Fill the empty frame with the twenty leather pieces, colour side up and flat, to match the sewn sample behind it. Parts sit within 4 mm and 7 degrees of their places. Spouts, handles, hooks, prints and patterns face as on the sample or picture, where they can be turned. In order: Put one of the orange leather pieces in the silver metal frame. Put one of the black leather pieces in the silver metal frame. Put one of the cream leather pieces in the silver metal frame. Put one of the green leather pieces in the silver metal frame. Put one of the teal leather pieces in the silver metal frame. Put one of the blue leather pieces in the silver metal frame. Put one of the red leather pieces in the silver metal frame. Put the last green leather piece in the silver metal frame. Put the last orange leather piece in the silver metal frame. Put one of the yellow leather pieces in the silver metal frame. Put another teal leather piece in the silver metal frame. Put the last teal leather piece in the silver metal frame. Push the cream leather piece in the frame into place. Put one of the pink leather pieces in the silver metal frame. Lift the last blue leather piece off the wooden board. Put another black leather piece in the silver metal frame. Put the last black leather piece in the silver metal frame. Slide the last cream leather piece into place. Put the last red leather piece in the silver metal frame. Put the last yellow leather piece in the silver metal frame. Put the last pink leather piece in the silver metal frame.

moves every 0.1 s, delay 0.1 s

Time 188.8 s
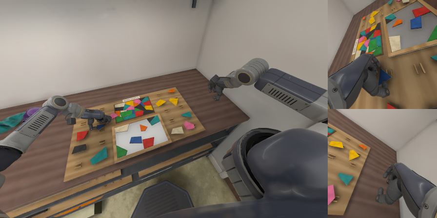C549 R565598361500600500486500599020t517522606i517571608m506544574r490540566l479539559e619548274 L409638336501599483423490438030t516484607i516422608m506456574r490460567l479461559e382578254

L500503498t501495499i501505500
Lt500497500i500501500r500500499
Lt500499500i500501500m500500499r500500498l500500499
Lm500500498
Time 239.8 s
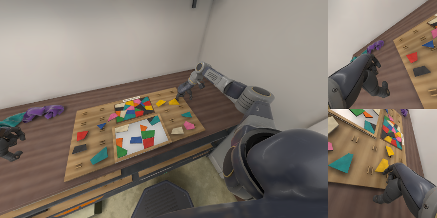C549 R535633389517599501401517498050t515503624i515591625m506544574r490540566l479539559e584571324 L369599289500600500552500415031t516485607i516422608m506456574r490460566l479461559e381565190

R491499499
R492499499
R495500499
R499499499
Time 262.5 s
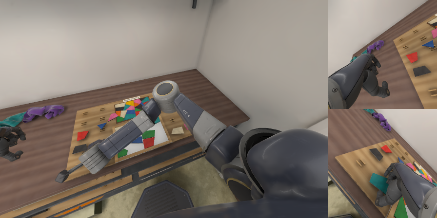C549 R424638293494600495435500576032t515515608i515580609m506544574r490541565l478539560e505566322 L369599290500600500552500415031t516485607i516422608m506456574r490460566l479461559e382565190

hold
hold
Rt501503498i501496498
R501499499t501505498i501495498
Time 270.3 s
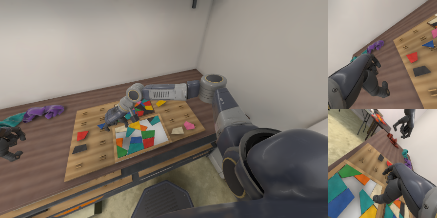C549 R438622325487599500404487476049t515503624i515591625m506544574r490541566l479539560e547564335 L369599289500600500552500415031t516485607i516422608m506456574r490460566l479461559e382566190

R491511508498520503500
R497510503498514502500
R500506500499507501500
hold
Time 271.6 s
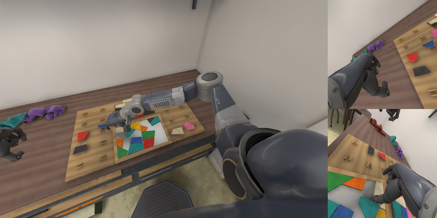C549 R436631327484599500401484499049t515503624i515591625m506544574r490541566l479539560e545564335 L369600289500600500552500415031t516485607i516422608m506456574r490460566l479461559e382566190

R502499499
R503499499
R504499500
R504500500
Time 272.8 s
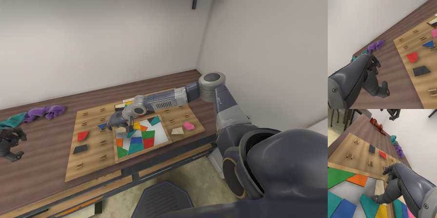C549 R438632327484599500401484498049t515503624i515591625m506544574r490541566l479539560e547564336 L369600289500600500552500415031t516485607i516422608m506456574r490460566l479461559e382566190

R500478508
R501471515
R501479512
hold
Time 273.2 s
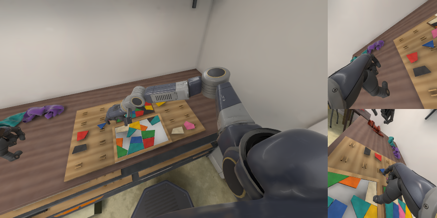C549 R438621332484599500401484498050t515502624i515591625m506544574r490541566l479539560e548559336 L369599289500600500552500415031t516485607i516422608m506456574r490460566l479461559e382565190

R501499500
hold
R503499499500501500500
R512497495498506497500
R524495491497512494500
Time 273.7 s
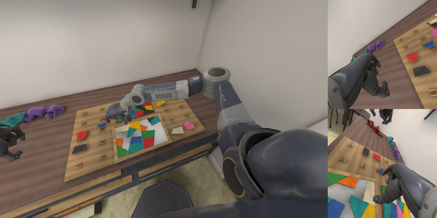C549 R439621332484599500401484500050t515502624i515591625m506544574r490541566l479539560e549557336 L369599289500600500552500415031t516485607i516422608m506456574r490460566l479461559e382565190

R536496486496518491500e515472497
R545499482495523488500e520480497
R549504481495525487500e516483496
R548508482496526486500e508481496
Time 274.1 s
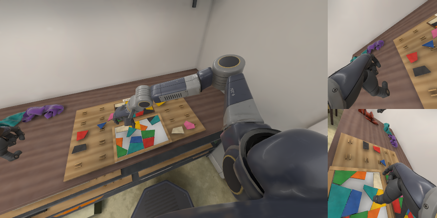C549 R455620325498600496404500529050t515502624i515591625m506544574r490541566l479539560e557547334 L369599289500600500552500415031t516485607i516422608m506456574r490460566l479461559e382565190

R538514486497522487500
R523517492498516491500
R511514495499509494500
hold
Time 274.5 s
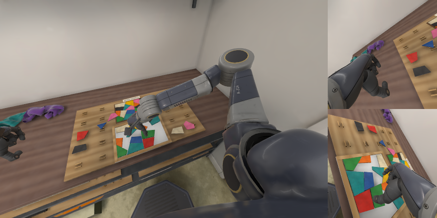C549 R470626321512599491418515555050t515502624i515591625m506544574r490541566l479539560e556544334 L369599290500600500552500415031t516485607i516422608m506456574r490460566l479461559e381565190

hold
R501500499500500500500
hold
hold
R501503499
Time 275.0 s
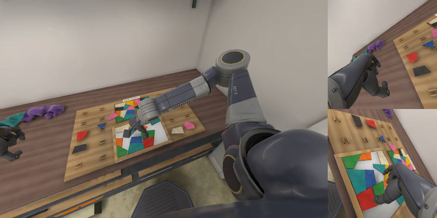C549 R470627320514599491419517556050t515502624i515591625m506544574r490541566l479539560e555544334 L369599289500600500552500415031t516485607i516422608m506456574r490460566l479461559e382565190

R502508498
R502510498
R501508498
R501505499
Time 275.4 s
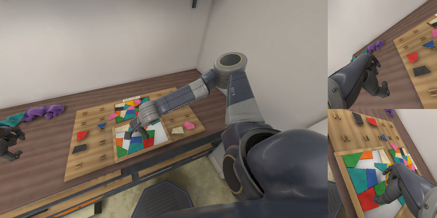C549 R470630320514599491419517556050t515502624i515591625m506544574r490541566l479539560e555547335 L369599290500600500552500415031t516485607i516422608m506456574r490460566l479461559e382565190

hold
R500500500
R499499501
R498499501
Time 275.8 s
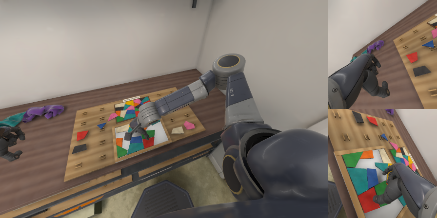C549 R470631320514599491419517556050t515502624i515591625m506544574r490541566l479539560e554548335 L369599289500600500552500415031t516485607i516422608m506456574r490460566l479461559e382565190

R497500501
R498500500
hold
R501496499
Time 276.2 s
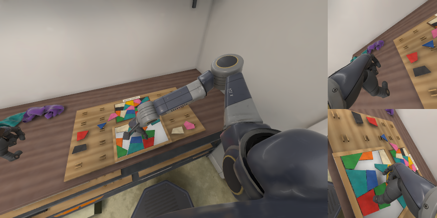C549 R469631320514599491419517556050t515502624i515591625m506544574r490541566l479539560e553548335 L369599289500600500552500415031t516485607i516422608m506456574r490460566l479461559e382565190

R502492499e501491499
R506482505
R511472513
R510477511
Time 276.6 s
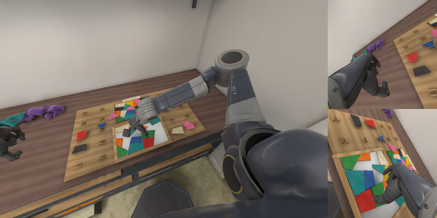C549 R470625322514599491419517556050t515502624i515591625m506544574r490541566l479539560e555545334 L369599289500600500552500415031t516485607i516422608m506456574r490460566l479461559e382565190

R506490504
hold
hold
R496498503500494500500
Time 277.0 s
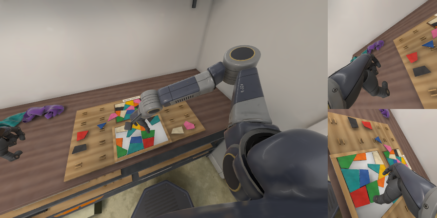C549 R472621324514599491419517556050t515502624i515591625m506544574r490541566l479539560e559541333 L369599290500600500552500415031t516485607i516422608m506456574r490460566l479461559e382565190

R492497507500486500500e500502501
R487500511500478501500e497507502
R483504514500473501500
R483507515500472500500
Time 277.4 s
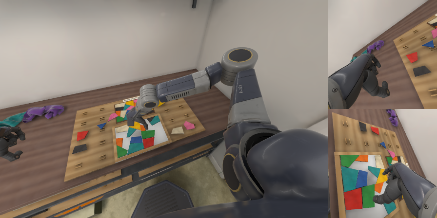C549 R467621328515599494408517535050t515502624i515591625m506544574r490541566l479539560e559543334 L369599290500600500552500415031t516485607i516422608m506456574r490460566l479461559e381565190

R485509513500473500500
R490510509500478500500
R496509504501484500500
R499504501501492500500e495507501
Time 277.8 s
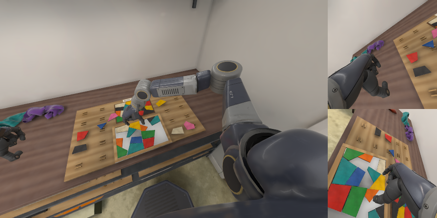C549 R461626334517599500402517497050t515502624i515591625m506544574r490541566l479539560e554555335 L369599289500600500552500415031t516485607i516422608m506456574r490460566l479461559e382565190

R501501500e499499500
hold
hold
hold
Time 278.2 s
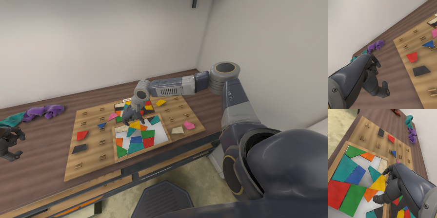C549 R461626334517598500402517496050t515502624i515591625m506544574r490541566l479539560e553554335 L369599289500600500552500415031t516485607i516422608m506456574r490460566l479461559e382565190

hold
R502504498
R502508497
R502509498
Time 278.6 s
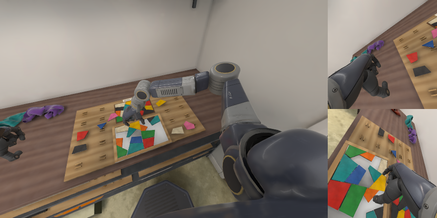C549 R461627334517598500402517496050t515502624i515591625m506544574r490541566l479539560e553555335 L369599289500600500552500415031t516485607i516422608m506456574r490460566l479461559e382565190

R501508499
hold
hold
hold
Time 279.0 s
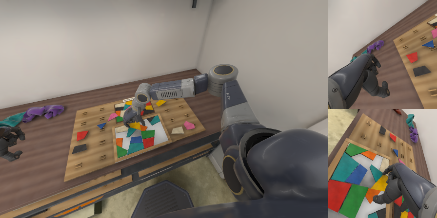C549 R461630333517598500402517496050t515502624i515591625m506544574r490541566l479539560e553556335 L369599289500600500552500415031t516485607i516422608m506456574r490460566l479461559e382565190

R500499500
R499500500
R498500499
hold
R500499499
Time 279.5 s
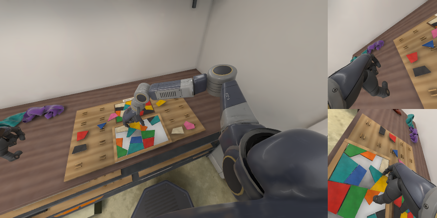C549 R460630333517599500402517496050t515502624i515591625m506544574r490541566l479539560e552557336 L369599289500600500552500415031t516485607i516422608m506456574r490460566l479461559e382565190

R501495499
R502489501
R502479509e501491500
R501472516e501488499
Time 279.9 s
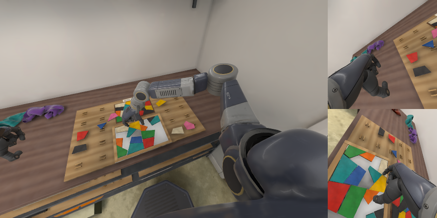C549 R460627334517598500402517496050t515502624i515591625m506544574r490541566l479539560e553556336 L369599289500600500552500415031t516485607i516422608m506456574r490460566l479461559e382565190

R501481512
R501493504
hold
R501500499
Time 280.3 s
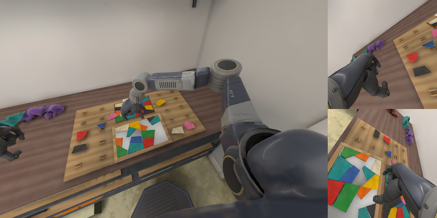C549 R460620338517598500402517496050t515502624i515591625m506544574r490541566l479539560e553552335 L369598289500600500552500415031t516485607i516422608m506456574r490460566l479461559e382565190

hold
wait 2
R501501500
hold
hold
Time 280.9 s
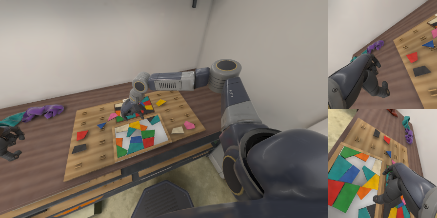C549 R460620338517598500402517496050t515502624i515591625m506544574r490541566l479539560e553552335 L369598289500600500552500415031t516485607i516422608m506456574r490460566l479461559e382565190

hold
R505498493501506501500
R510497485501513501500
R515499477500520501500
R518502471500526501500
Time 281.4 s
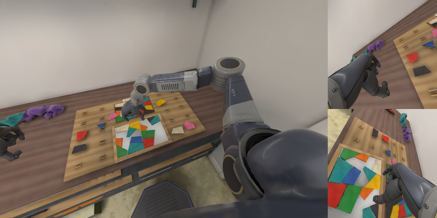C549 R461620335517599500402517505050t515502624i515591625m506544574r490541566l479539560e555549335 L369598289500600500552500415031t516485607i516422608m506456574r490460566l479461559e382565190

R518507469500528500500e501474496
R517510473499527500500
R511512481499521500500
R506512490500515500500
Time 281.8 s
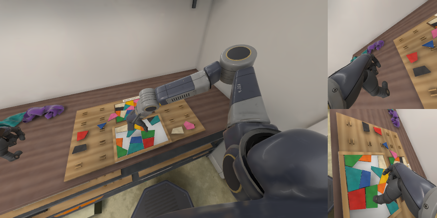C549 R469623323515599494411516542050t515502624i515591625m506544574r490541566l479539560e557541333 L369599290500600500552500415031t516485607i516422608m506456574r490460566l479461559e382565190

R503507496500508500500
hold
hold
hold
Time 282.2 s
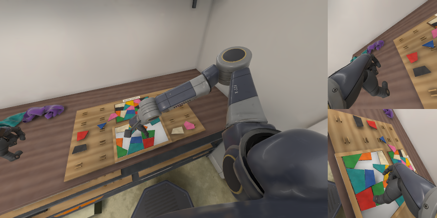C549 R470627321514599491418516554050t515502624i515591625m506544574r490541566l479539560e555542334 L369599290500600500552500415031t516485607i516422608m506456574r490460566l479461559e382565190

R501504499
R501510498499500500500
R501511498e495505501
R501508499
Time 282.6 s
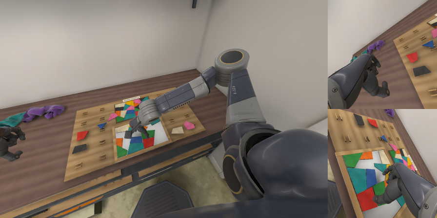C549 R470630320514599490418517554050t515502624i515591625m506544574r490541566l479539560e554544334 L369599289500600500552500415031t516485607i516422608m506456574r490460566l479461559e382565190

hold
hold
R499499501
R498499502
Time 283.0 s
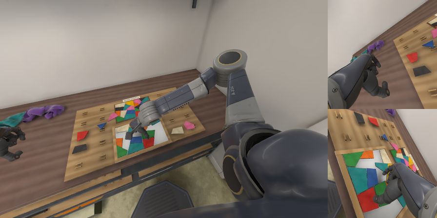C549 R470631321514599491418517554050t515502624i515591625m506544574r490541566l479539560e554545334 L369599289500600500552500415031t516485607i516422608m506456574r490460566l479461559e382565190

R497500501
R498500500
R499499500
hold
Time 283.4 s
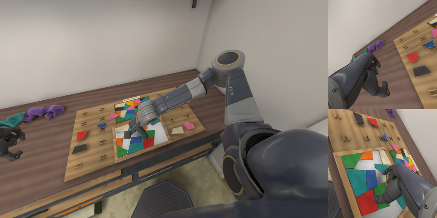C549 R469631321514599490418517554050t515502624i515591625m506544574r490541566l479539560e553545335 L369599289500600500552500415031t516485607i516422608m506456574r490460566l479461559e382565190

R502495499
R503490500
R507479507
R511472513
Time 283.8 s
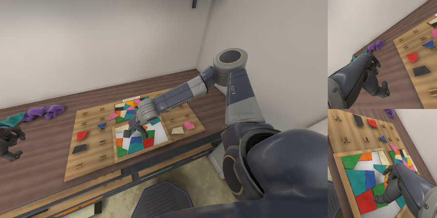C549 R469628321514599490418517554050t515502624i515591625m506544574r490541566l479539560e553544334 L369599289500600500552500415031t516485607i516422608m506456574r490460566l479461559e382565190

R509480510e511485494
Re503494498
hold
hold
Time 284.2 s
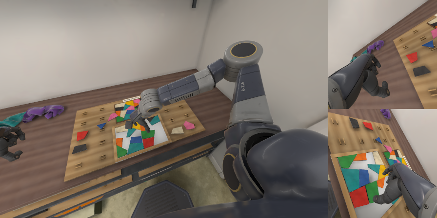C549 R471621325514599490418517554050t515502624i515591625m506544574r490541566l479539560e558538332 L369599290500600500552500415031t516485607i516422608m506456574r490460566l479461559e381565190

R499504495
R497508490
R497512489
R498514491501499499500
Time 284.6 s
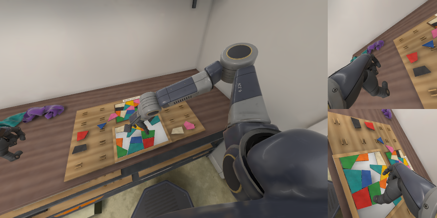C549 R470624322514599491418517554050t515502624i515591625m506544574r490541566l479539560e557540333 L369599289500600500552500415031t516485607i516422608m506456574r490460566l479461559e382565190

R499509494
R501503498500500500500
hold
hold
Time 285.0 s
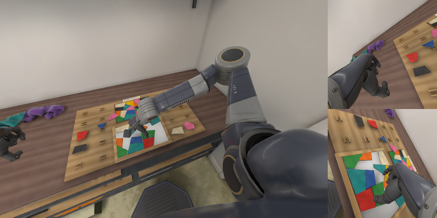C549 R470627321515598491417517554050t515502624i515591625m506544574r490541566l479539560e554542334 L369599289500600500552500415031t516485607i516422608m506456574r490460566l479461559e382565190

R501499499
hold
hold
R501498500
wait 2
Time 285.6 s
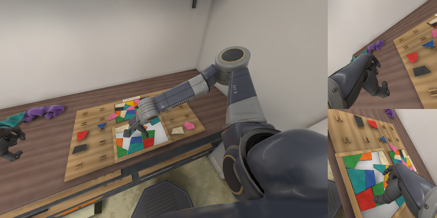C549 R470627321515599491417517554050t515502624i515591625m506544574r490541566l479539560e554542334 L369599289500600500552500415031t516485607i516422608m506456574r490460566l479461559e382565190

hold
R501505498
R501510496500500501500e496505501
R501511497
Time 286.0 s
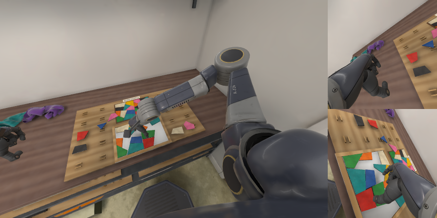C549 R470629320514599491417517554050t515502624i515591625m506544574r490541566l479539560e553543334 L369599290500600500552500415031t516485607i516422608m506456574r490460566l479461559e382565190

R501508499
hold
hold
R500500500
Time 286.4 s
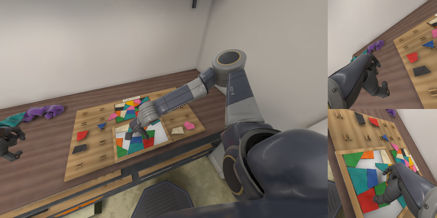C549 R470631320514599491417517554050t515502624i515591625m506544574r490541566l479539560e553545334 L369599289500600500552500415031t516485607i516422608m506456574r490460566l479461559e382565190

R499500501
R497499501
R497499501
hold
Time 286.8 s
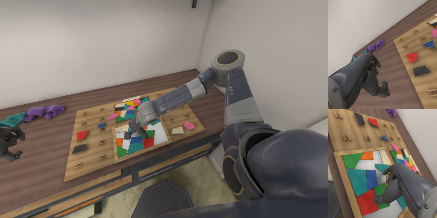C549 R468631321514599491417517554050t515502624i515591625m506544574r490541566l479539560e552545335 L369599289500600500552500415031t516485607i516422608m506456574r490460566l479461559e382565190

R501499500
R501495499
R503489500
R507479507
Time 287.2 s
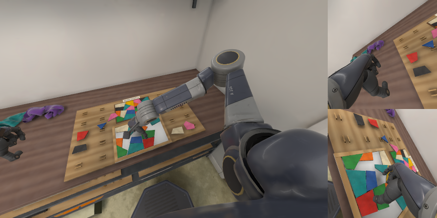C549 R468629321514599491417517554050t515502624i515591625m506544574r490541566l479539560e553544334 L369599289500600500552500415031t516485607i516422608m506456574r490460566l479461559e382565190

R510473513e518480494
R508481510e512484495
R504493503500499500500
hold
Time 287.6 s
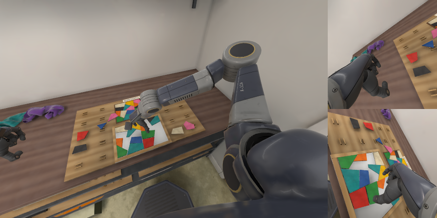C549 R471622325514599491417517554050t515502624i515591625m506544574r490541566l479539560e557538333 L369599290500600500552500415031t516485607i516422608m506456574r490460566l479461559e381565190

hold
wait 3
R502500500
hold
hold
